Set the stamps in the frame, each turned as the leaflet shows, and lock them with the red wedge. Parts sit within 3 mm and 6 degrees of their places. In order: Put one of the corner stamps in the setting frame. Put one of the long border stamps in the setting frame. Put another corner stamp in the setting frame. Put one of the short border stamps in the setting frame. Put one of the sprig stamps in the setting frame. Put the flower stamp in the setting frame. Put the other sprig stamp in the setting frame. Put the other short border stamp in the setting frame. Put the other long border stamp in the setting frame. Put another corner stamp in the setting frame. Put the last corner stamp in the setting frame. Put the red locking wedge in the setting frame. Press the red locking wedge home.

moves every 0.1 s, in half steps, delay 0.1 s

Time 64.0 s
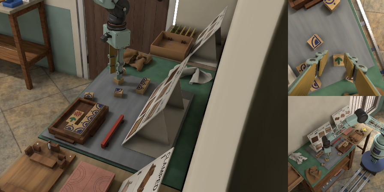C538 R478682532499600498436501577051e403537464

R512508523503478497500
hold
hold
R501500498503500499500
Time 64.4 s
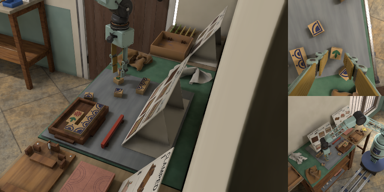C538 R480684537500600499425501566051e405542468

hold
R500500500
R497506501500502500500
R500518500500504500500
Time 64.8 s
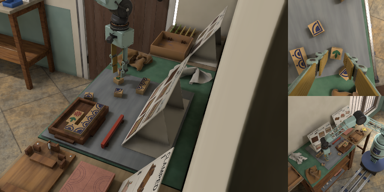C538 R481684537500600500425500566051e405541467

R500528500500504500500
R500530500
R500528500
R500524500
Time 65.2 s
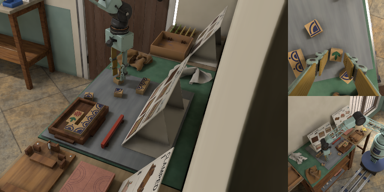C538 R480689537500600500426500567051e406543468

R500514500
hold
R500500500
R500500500500500500476
hold
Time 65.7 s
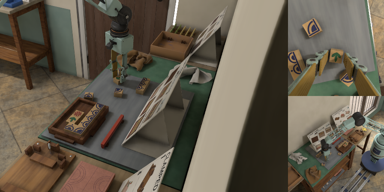C538 R480692537500600500426500567051e407545469

hold
hold
hold
hold
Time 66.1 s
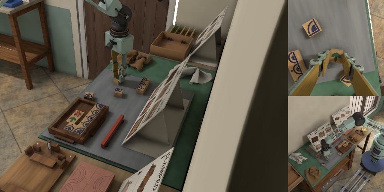C538 R480692537500600500426500567038e407545469

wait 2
R500490500
R500474500
R498446499
R496428494
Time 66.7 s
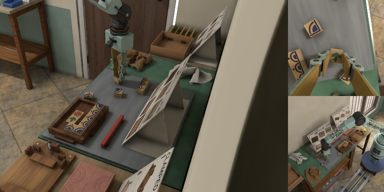C538 R480688537500600500426500567038e406544469

R487434475500496500500
R477456451499492502500
R461482418499488502500
R449494396499484502500
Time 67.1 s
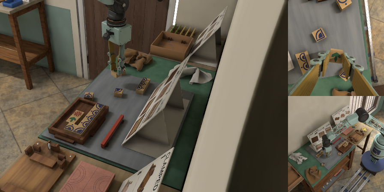C538 R477677530501600501423500564038e401534462

R444498382499482502500
R441498379497480503500
R440498381494480504500
R442498382494482504500
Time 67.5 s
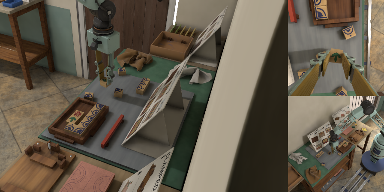C538 R466677508502600502416500555038e393519448

R442500382494482504500
R442500382496480505500
R445500390495482502500
R453502402495486502500
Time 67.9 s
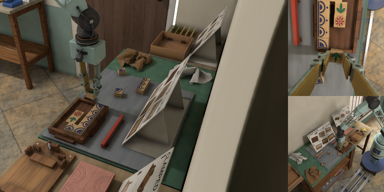C538 R452676480501600502409500541038e385508434

R467502434494490504500
R484502465494494504500
R495502487
hold
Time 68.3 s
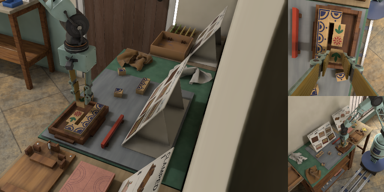C538 R446677468500600501406500535038e380503426

hold
hold
R501516503
R501532503
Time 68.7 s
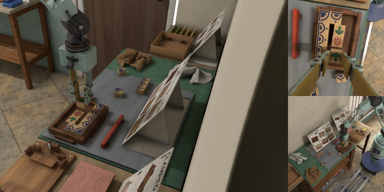C538 R446677468500600500406500535038e381504426

R502540501
R501534498
R497530497
R496524494
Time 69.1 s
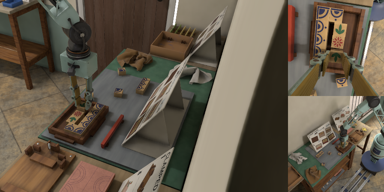C538 R447685468500600499406500535038e385507429

R496514494
R500508496503500499510
R501504498500500500505
hold
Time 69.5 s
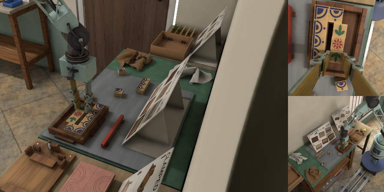C538 R446688467500600500406500535039e387508430

hold
hold
hold
R500488500
R500476504500498500500
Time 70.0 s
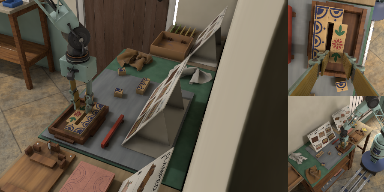C538 R446688467500600500406500535043e387508430

R501466518500494500500
R502466540500486500500
R502480572500476500500
R503498599500468500508
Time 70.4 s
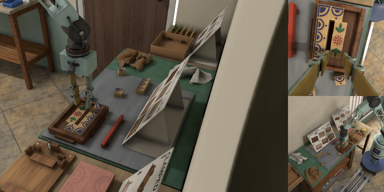C538 R446682471500600500405500530043e384506430

R506514609500466500500
R505516600502468501500
R503514571502478501500
R501510538504488500500
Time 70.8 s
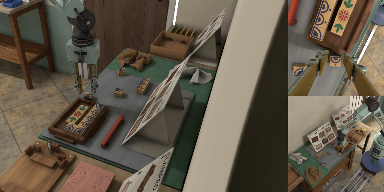C538 R447683492500600499400500507051e385512442

R501504513504494500500
hold
R499500502
hold
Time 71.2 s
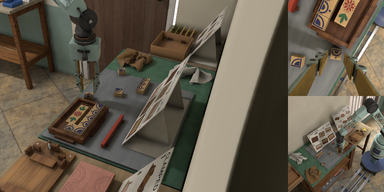C538 R447684497500600499400500501051e386514445

R500502500
R501512498
R498524499
R498532499
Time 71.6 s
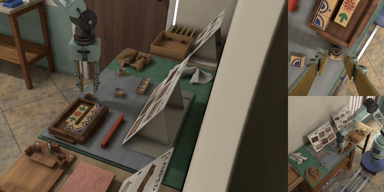C538 R447685497500600500400500501051e386514445

R500530500
R500524500
R500516500
R500508500
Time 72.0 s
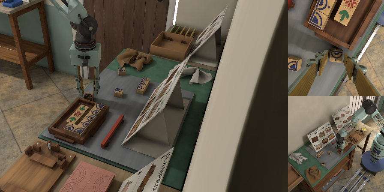C538 R447691497500600500400500501051e389517447

hold
hold
R500500500500500500476
hold
hold
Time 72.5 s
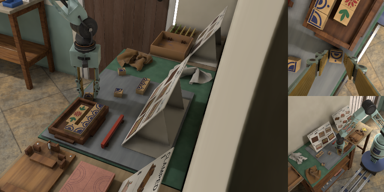C538 R447692497500600500400500501051e389517448

hold
hold
hold
hold
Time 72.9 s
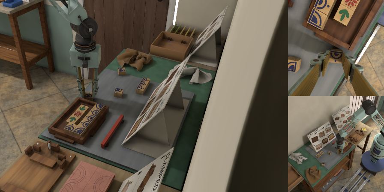C538 R447692497500600500400500501038e389517448

hold
R500490500
R500474500
R500446500500502500500
R500428500500506500500
R500434496500520500500
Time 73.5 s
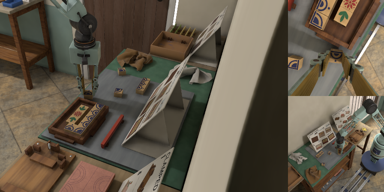C538 R447686497500600500400500502038e387514445

R501458492499540502500
R503484488499562502500
R502494486499576502500
R503500484500582500500
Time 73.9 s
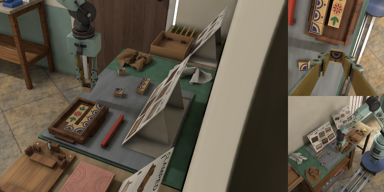C538 R447676495500600500404500529038e382510441

R503500482500584500500
R503500484498584499500
R503500484497584501500
R501500483498584499500
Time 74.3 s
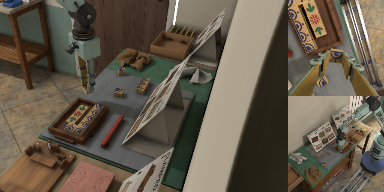C538 R448676492500600500439500580038e382509439

R503502484500586500500
R503500484500586500500
R503500484500586500500
R501498483500584500500
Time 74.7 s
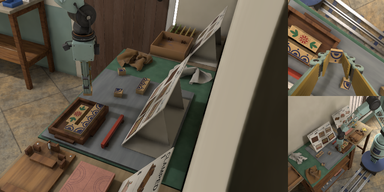C538 R449676488500600500499500600038e383508437

R503500484500584500500
R503500484500586500500
R503500484500586500500
R501498483498584499500
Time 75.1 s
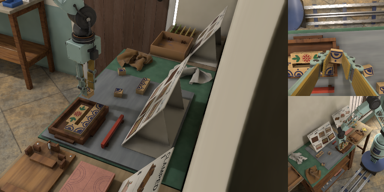C538 R449676485500600500558500581038e383507435

R503500484498586499500
R503500484500586500500
R503500482500586500500
R503500484500584500500
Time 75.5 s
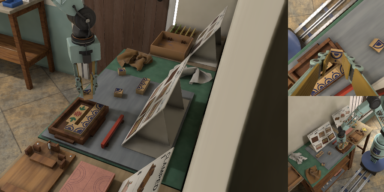C538 R449676481500600500595500531038e383507433

R502502486500582500500
R501502487500564500500
R501502492500538500500
R500500496498518499500
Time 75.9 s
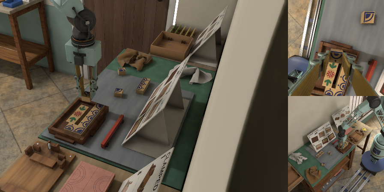C538 R450677478500600500597500474038e383506432

hold
R500500500
R500500500500500500500
hold
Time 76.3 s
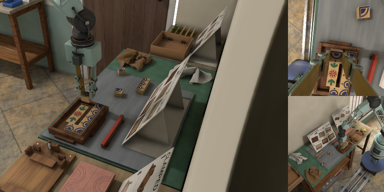C538 R450677478501600500594499466038e383506432

R500510500
R500524500
R500530500
R498522499
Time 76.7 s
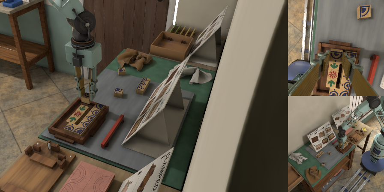C538 R450679478500600500594500466038e384507432

R498514495
R498508490
R497506492502502501500
R499512497
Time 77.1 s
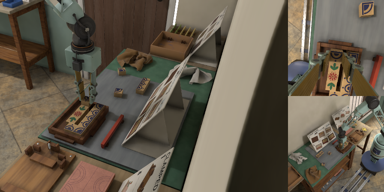C538 R450683477500600500594500466038e386508433

R500518500
R502520501
R500516500
R499512502500500500510
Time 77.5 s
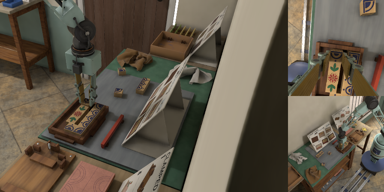C538 R449686476500600500594500465038e388510434

R499508502500500500505
hold
hold
hold
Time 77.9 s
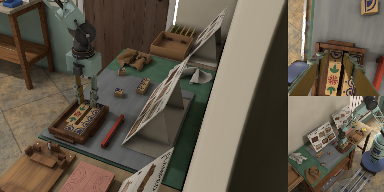C538 R449688477500600500594500465047e389511435

hold
R500490500
R504478502
R518466514
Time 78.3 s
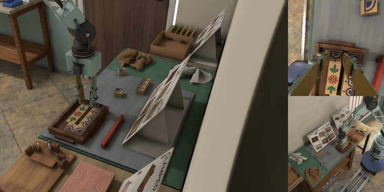C538 R449687477500600500594500465043e389511435

R538466529
R570478556500498500500
R596494576500498500508
R612504589500498500500
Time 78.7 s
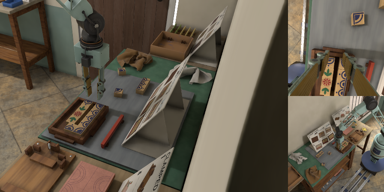C538 R460680485500600500594500466043e390511436

R614504590
R615502592502498496500
R617504593502498496500
R617506593
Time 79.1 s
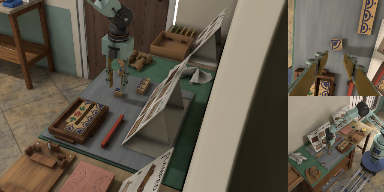C538 R484680503498600499594501467051e404527447

R618510591504498495500
R607514587
R595518577
R566518554503498493500
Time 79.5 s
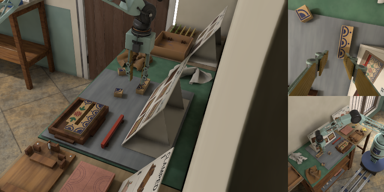C538 R507682522497600498595502468051e419548458

R538512529
R514504513
R505502504504500495500
hold
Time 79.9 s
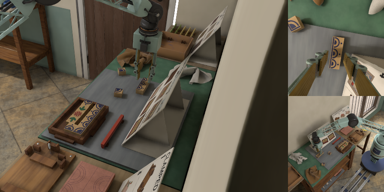C538 R514684527499600499595500469051e424559463

hold
R502512501
R502524501
R502530501
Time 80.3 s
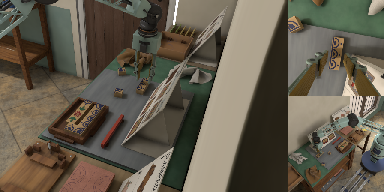C538 R514685527500600500595500469051e424558463

R500526500
R500522500
R500518500
hold
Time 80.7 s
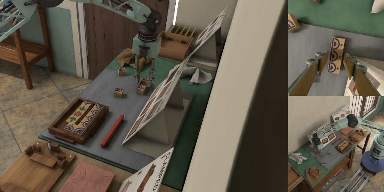C538 R514691527500600500595500469051e425561464

R500502500
R500500500500500500476
hold
hold
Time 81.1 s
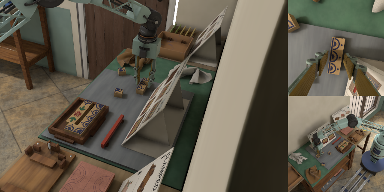C538 R514692527500600500595500469051e425561464

hold
hold
hold
hold
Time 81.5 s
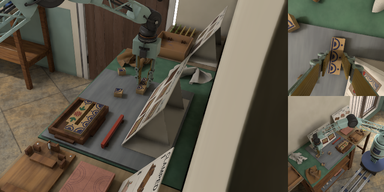C538 R514692527500600500595500469039e426561464

hold
R500488500
R500472500
R500444500
R495428496
R477436484
